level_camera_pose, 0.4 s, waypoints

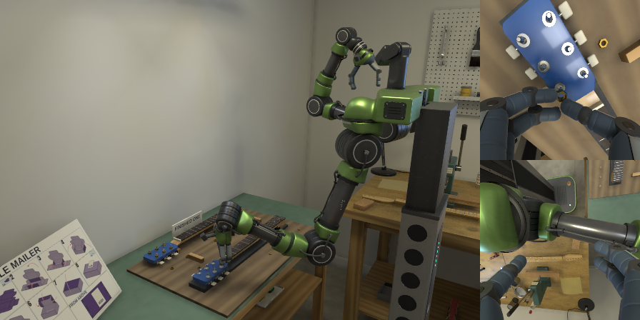R 556 125 1697, 12 98 -13, -81 17 56, 90, tips 0 -54 146, 12 53 147, -12 53 147. L -59 735 1247, -2 100 7, -28 -8 96, 1, tips 0 9 129, 12 -12 131, -12 -6 129. Base. Camera 1672, 0 27 96, 100 -1 0
R639531674512598487419517556090t500500500i500500500m500500500 L485684562498600507472492596001t500500500i500500500m500500500 B500500500

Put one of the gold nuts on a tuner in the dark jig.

R639531674512598487419517555090 L486685562498600506472494596000t500498499i500504498
